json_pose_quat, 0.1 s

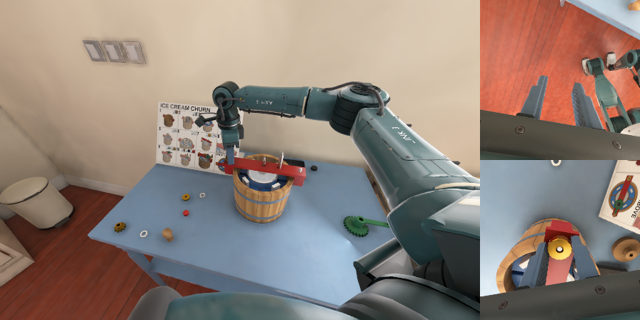R 546 -182 201, -1 0 -100, 97 -22 0, 32. L 387 331 331, 0 0 -100, -44 -90 0, 34. Base. Head -23 39. Camera 108 -33 562, 72 -30 -63, -39 -92 0
{"right": {"position": [0.546, -0.182, 0.201], "rotation": [0.001, -0.782, -0.623, 0.003], "gripper": 0.032}, "left": {"position": [0.387, 0.331, 0.331], "rotation": [0.001, -0.974, 0.225, 0.001], "gripper": 0.034}, "base": [0.000, 0.000, 0.000], "head": [-0.401, 0.680]}

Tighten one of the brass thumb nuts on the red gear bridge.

{"right": {"rotation": [0.001, -0.781, -0.624, 0.003], "gripper": 0.040}, "head": [-0.400, 0.680]}
